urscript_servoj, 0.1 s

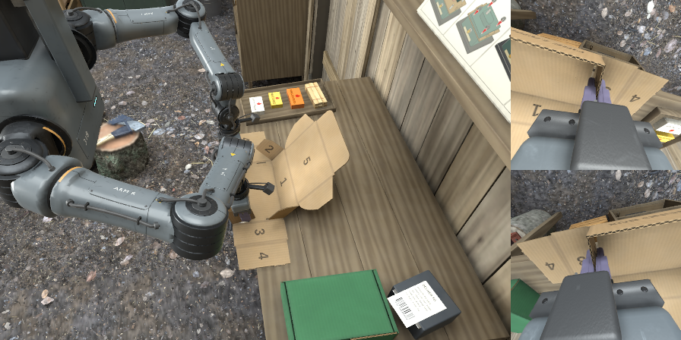R joints 81 27 -107 103 -69 -18 -16, 437 -111 43, 10 0 -99, 0 100 0, 6. L joints 79 32 -104 105 -71 -19 -13, 436 135 45, 10 -1 -99, -11 99 -2, 6. Torso joints 489. Base. Camera 434 -738 989, 4 65 -76, 99 -12 -5
servoj([1.4170, 0.4689, -1.8682, 1.7901, -1.2125, -0.3103, -0.2752]) # right
rq_move(238) # right
servoj([1.3774, 0.5549, -1.8110, 1.8242, -1.2372, -0.3385, -0.2193]) # left
rq_move(238) # left
set_torso([0.489])
set_base([0.000, 0.000, 0.0000])

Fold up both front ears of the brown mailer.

servoj([1.3936, 0.5214, -1.8395, 1.8259, -1.2046, -0.3497, -0.1080]) # right
rq_move(140) # right
servoj([1.3676, 0.5777, -1.7997, 1.8419, -1.2343, -0.3590, -0.1406]) # left
rq_move(140) # left
